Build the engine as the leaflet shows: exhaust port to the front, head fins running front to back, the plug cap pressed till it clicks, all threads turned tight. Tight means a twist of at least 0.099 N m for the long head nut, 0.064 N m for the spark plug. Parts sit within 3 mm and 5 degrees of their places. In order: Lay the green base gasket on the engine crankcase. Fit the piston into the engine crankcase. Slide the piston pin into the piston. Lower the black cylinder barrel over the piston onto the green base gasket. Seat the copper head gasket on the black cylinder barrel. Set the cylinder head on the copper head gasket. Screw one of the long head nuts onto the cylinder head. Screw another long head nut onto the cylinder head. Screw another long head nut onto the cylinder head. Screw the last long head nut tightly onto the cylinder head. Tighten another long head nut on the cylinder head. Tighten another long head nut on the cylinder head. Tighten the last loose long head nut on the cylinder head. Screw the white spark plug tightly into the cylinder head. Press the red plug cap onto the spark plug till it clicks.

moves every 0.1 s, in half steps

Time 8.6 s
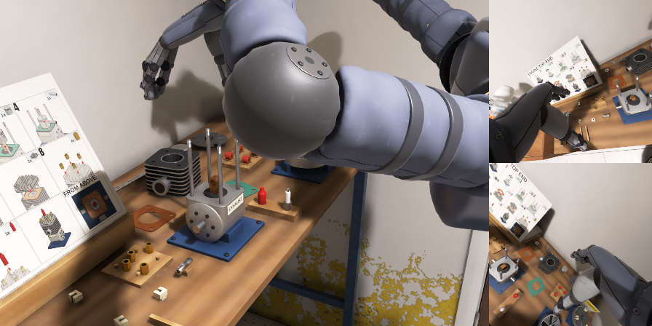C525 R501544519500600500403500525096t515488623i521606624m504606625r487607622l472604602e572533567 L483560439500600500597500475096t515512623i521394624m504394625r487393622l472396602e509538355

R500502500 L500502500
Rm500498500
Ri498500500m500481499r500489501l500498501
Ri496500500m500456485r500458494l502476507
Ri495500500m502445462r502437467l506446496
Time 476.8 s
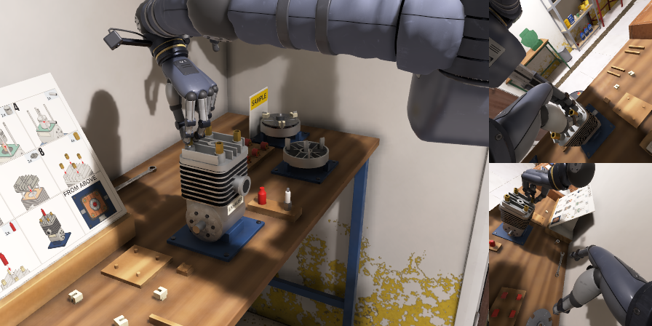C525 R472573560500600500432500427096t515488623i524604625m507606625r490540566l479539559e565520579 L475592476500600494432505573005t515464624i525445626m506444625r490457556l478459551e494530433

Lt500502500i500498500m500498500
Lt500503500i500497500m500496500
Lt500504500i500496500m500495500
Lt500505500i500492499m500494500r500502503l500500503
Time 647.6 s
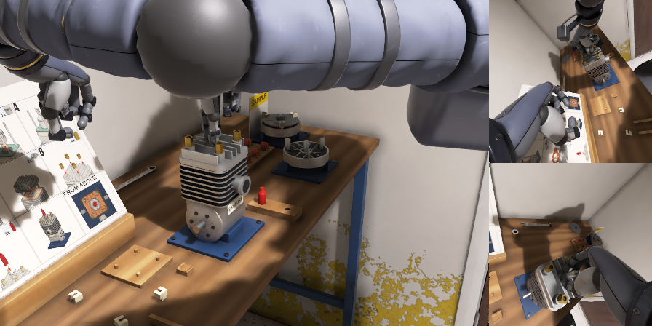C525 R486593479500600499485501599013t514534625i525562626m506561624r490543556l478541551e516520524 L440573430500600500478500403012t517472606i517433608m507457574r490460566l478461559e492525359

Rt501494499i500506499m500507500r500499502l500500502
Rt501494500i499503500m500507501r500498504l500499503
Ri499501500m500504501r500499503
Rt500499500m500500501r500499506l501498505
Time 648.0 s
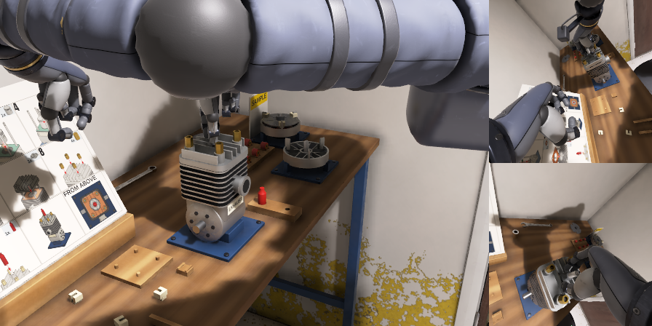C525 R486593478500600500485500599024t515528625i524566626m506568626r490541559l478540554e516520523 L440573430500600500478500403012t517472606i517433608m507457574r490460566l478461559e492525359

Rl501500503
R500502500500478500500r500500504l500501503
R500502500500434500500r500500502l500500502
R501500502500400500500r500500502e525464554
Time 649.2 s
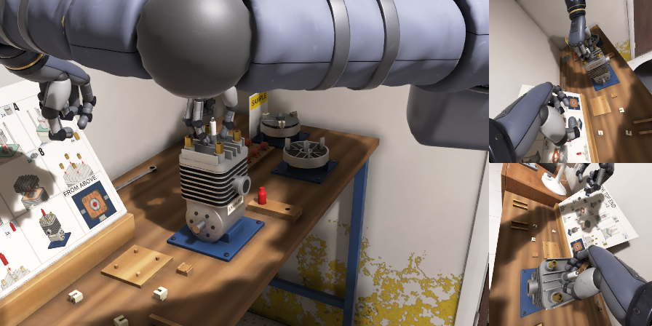C525 R486593479501600500412501453022t515528624i524566626m506565626r490541566l479540559e536511557 L440573430500600500478500403012t517472606i517433608m507457574r490460566l478461559e492525359

R498502499498434499500e516440488
R496500499500444500500m500501500
R496500501499454502500e504480493
R496502499499458502500e504534524
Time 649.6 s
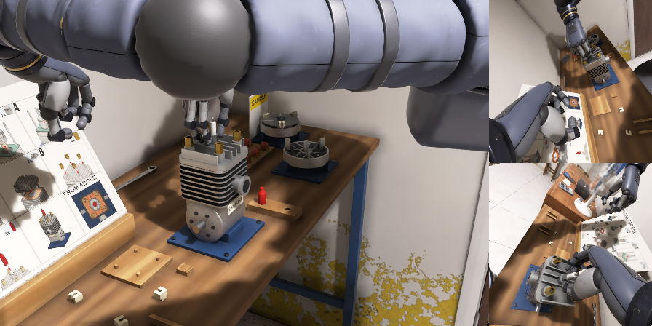C525 R486592479500600501437500422023t515528624i524566626m506566626r490541566l479540559e538502554 L440573429500600500478500403012t517472606i517433608m507457574r490460566l478461559e492525359

R499504502500458500500e506572541
R501504502500458500500e508582541
R502502501498448499500e502600532
R501502498500432500500e493614517
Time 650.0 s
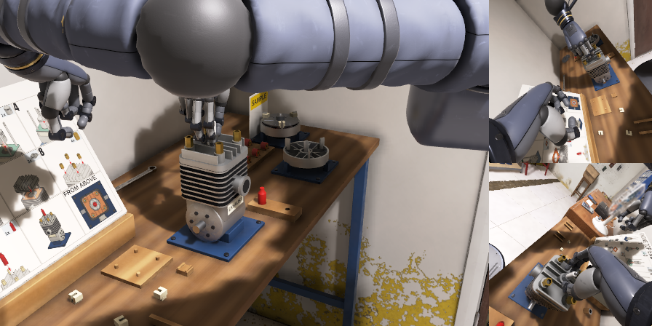C525 R486592479500600500468500405023t515528624i524566626m506566626r490541566l479540559e538520562 L440573430500600500478500403012t517472606i517433608m507457574r490460566l478461559e492525359

R500504500500422500500e481606495
R499504502500410500500
R498502499500394500500
R499500498500386500500
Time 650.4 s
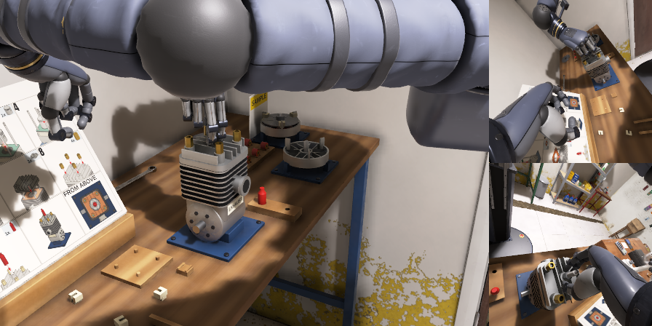C525 R485593479500600500538500407023t515528624i524566626m506566626r490541566l479540559e531538556 L440573430500600500478500403012t517472606i517433608m507457574r490460566l478461559e492526359

R499502496500384500500e439504411
R501502498502384501500e442484406
R501502498501384502500e449474406
R500502500501384502500
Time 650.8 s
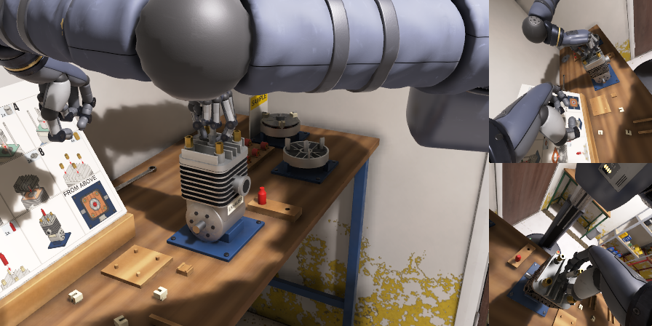C525 R486593479500600498595499468023t515528624i524566626m506566625r490541566l479540559e519537537 L440574430500600500478500403012t517472606i517433608m507457574r490460566l478461559e492526359

R500502500503384503500e466466416
R498500499504418501500e481456441 Le500494500
R500500500504464501500
hold
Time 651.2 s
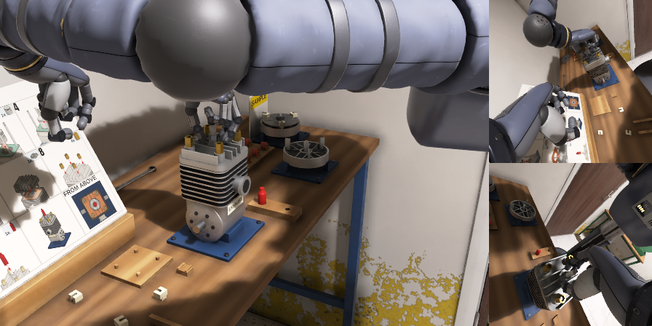C525 R486592478500600500599500515023t515528624i524566626m506566625r490541566l479540559e515532525 L440573429500600500478500403012t517472606i517433608m507457574r490460566l478461559e492526359

R499502504
hold
hold
Rt500504500i500494500m500495500
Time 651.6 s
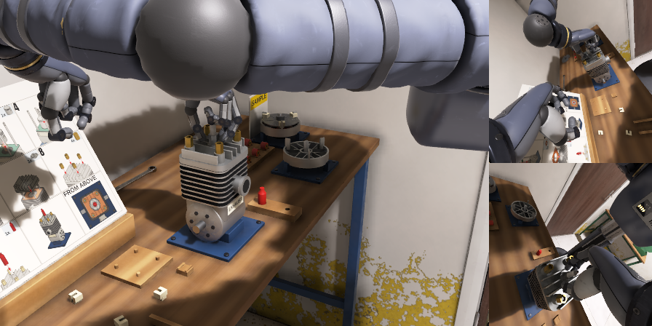C525 R485592479500600500599500515022t515528624i524566626m506566625r490541566l479540559e515532525 L440573430500600500478500403012t517472606i517433608m507457574r490460566l478461559e492526359

R500502500
Rt500504500i500494500m500495500
Rt500504500i500498500m500494500
Rt500504500
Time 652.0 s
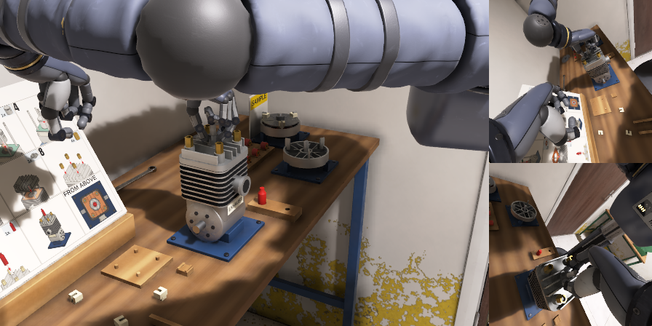C525 R486592479500600500599500515012t515533624i524561626m506559626r490541566l479540559e515532525 L440573430500600500478500403012t517472606i517433608m507457574r490460566l478461559e492526359

Rt500499500i500497499m500499499
Rt500505498i499494498m500497498r500500499
Rt501510497i499492498m500495497r500500497l500500497
R500502500500514500500t501511497
R500502500500556500500t501509497i499494498r500500497
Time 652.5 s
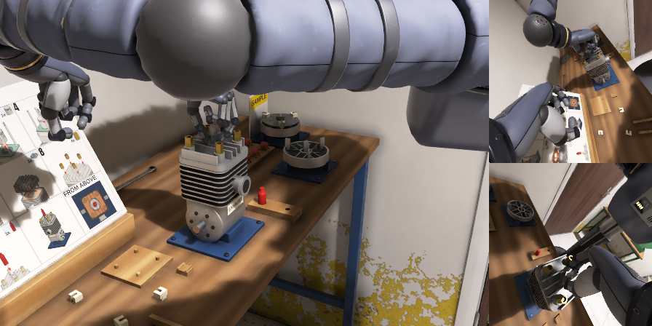C525 R486592479500600500600500506010t515534624i524559626m506559625r490541563l479540557e515532525 L440573430500600500478500403012t517472606i517433608m507457574r490460566l478461559e492526359

R498502501500596500500r500500497l501501498e520504563
R499502502500612500500l501501498
R499502502499614502500i498493498r500500497l501501498e542496592
R500502500499616502500t502511497m499494498l500500498
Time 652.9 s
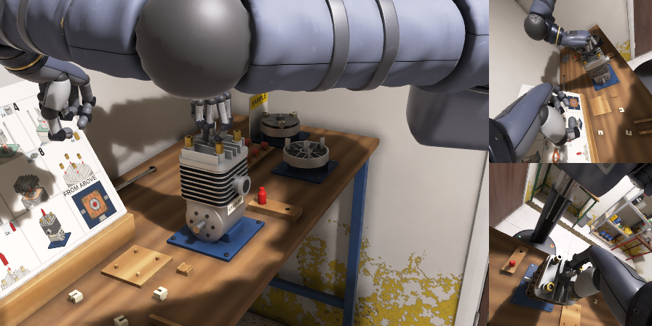C525 R485593479500600501572501431010t515534624i524560626m506559625r490541560l479541554e521534541 L440573430500600500478500403012t517472606i517433608m507457574r490460566l478461559e492526359

R500502500498616499500t502512496i498492497m499494497r500501497l500500498e560484593 Le500498500
R502502501498616499500m500495498l500500498
R502502501499610502500t501511497i499493498r500501497l500501498e557460567
R501502498499596502500t502512497i499493498r500501498
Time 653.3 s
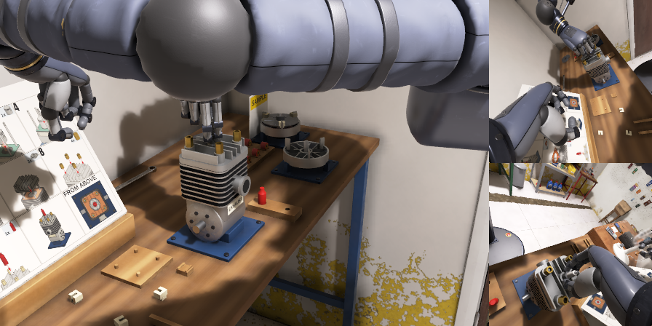C525 R485593479500600501498501400010t515534624i524559626m506558625r490542557l478541552e533529558 L440573430500600500478500403012t517472606i517433608m507457574r490460566l478461559e492526359

R501502498498582501500t502513496l500501499e531436523
R501502498498574499500r500501499
R501502498500564500500e510412486
R501502498500554500500
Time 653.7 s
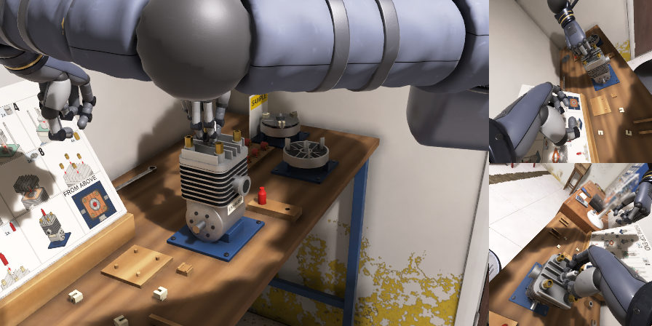C525 R486593479500600501449501414009t515533624i524558626m506558625r490543556l478542551e538514560 L440573430500600500478500403012t517472606i517433608m507457574r490460566l478461559e492526359

R501502498500550500500e503448482
R503502497500548500500e504494501
R503504497500556500500e502540517
R501504498500570500500e493554512
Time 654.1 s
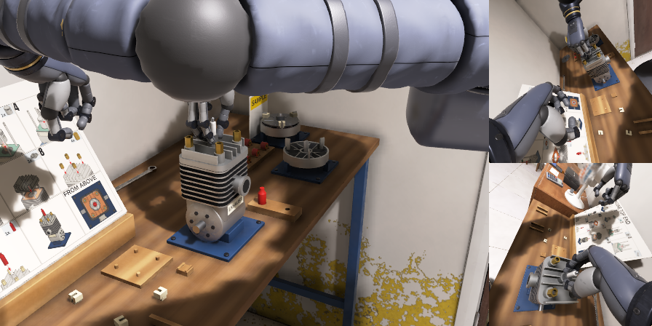C525 R486593479501600500420501441009t514534624i524558625m507558625r490543556l478542551e539512560 L439573430500600500478500403012t517472606i517433608m507457574r490460566l478461559e492526359

R501502498500582500500
R499502496500594500500
R499502496500608500500e447512442
R499502496500616500500
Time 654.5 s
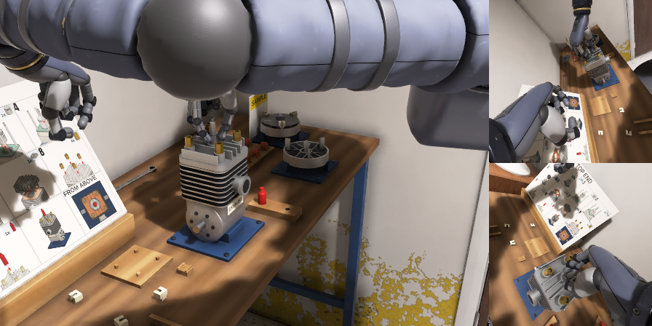C525 R486593479501600499400501509010t514534624i524558625m507558625r490543556l478542551e531519554 L440573430500600500478500403012t517472606i517433608m507457574r490460566l478461559e492526359

R497502495502616501500e436508408
R497502495502616499500t504514496m499494498
R497502495502618499500e451518410
R499502498502618499500e462514417
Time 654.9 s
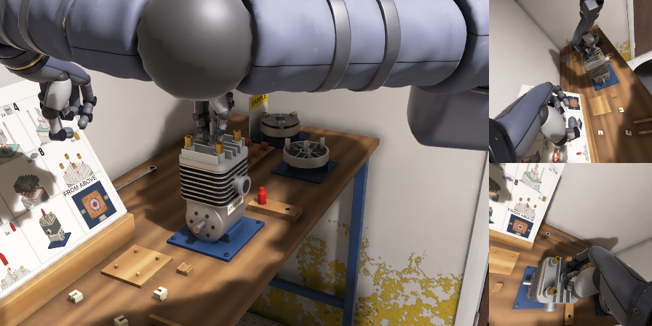C525 R486593479500600499441501581009t514534624i524558625m506558625r490543556l478542551e520523536 L440573430500600500477500403012t517472606i517433608m507457574r490460566l478461559e492526359

R499502498502616499500e472486418
R499502498501582498500e485472440
R499502498501536498500
R499502498501510498500
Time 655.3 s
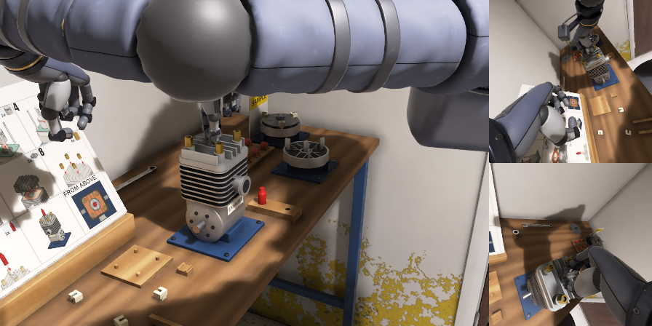C525 R486593479499600500485500599009t514534624i524558626m506558625r490543556l478542551e516520524 L440573430500600500478500403012t517472606i517433608m507457574r490460566l478461559e492526359

hold
Rt505512496m500495497
Rt502506499i499497499m500498499
Rt500499500i500501500m500501500
Rt500498500i500502500m500501500
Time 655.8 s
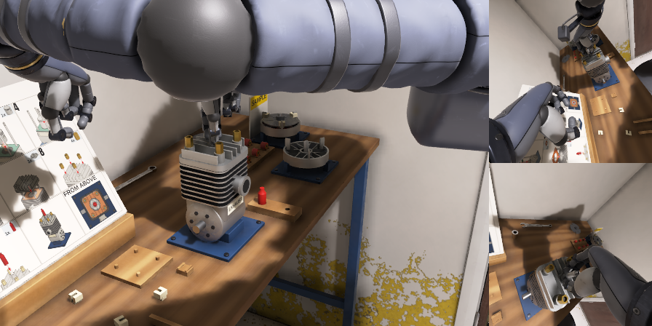C525 R486593479499600500486500599011t514533624i524559626m506559625r490543556l478542551e516520523 L440573430500600500478500403012t517472606i517433608m507457574r490460566l478461559e492526359

Rt500497500i500503500m500503500
Rt500496500i500504500m500504500
Rt500496500i500506500m500506500r500498502l500499501
Rt501498500i500504500r500498506l501498505
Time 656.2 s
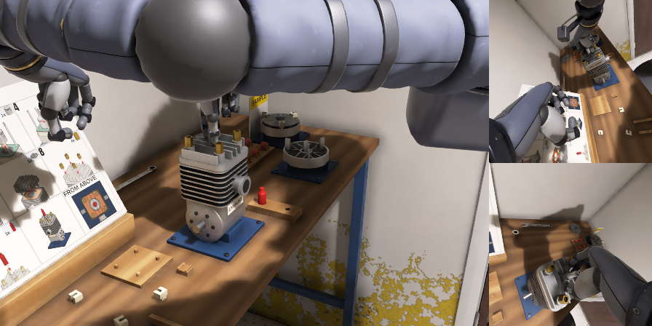C525 R486593478500600500486500599020t514529624i524564626m506564626r490542556l478542551e516520523 L439573430500600500478500403012t517472606i517433608m507457574r490460566l478461559e492526359

Rt501499500m501502500r500500505l500499503
Rr500500503l501498503
R500502500500498500500r500500502l501498503
R500502500500466500500
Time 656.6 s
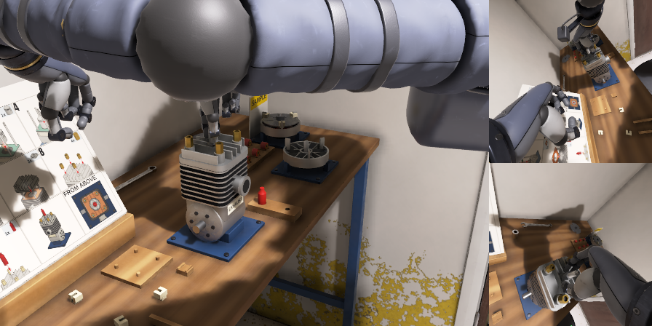C525 R486593478500600500485500599023t515528624i524566626m506566625r490541562l479539556e516520523 L440573430500600500478500403012t517472606i517433608m507457574r490460566l478461559e492526359

R499502502500422500500r500500502l500500502
R501502502500396500500r500500502e527462561
R503502503498390499500r500500502l500500501
R503500503498390499500r500500502l500500502e544470582
